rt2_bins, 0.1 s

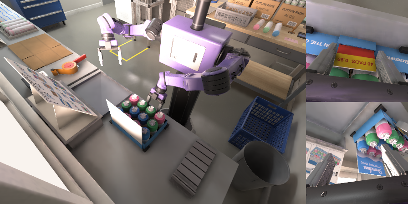R 376 -334 276, 37 37 -85, -71 71 0, 94. L 346 -45 60, 40 -8 -91, 7 100 -6, 79. Base. Camera 829 268 808, -53 -35 -77, -59 81 5

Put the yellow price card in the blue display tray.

0 128 128 128 128 128 128 0 128 127 127 131 129 128 63 128 128 128
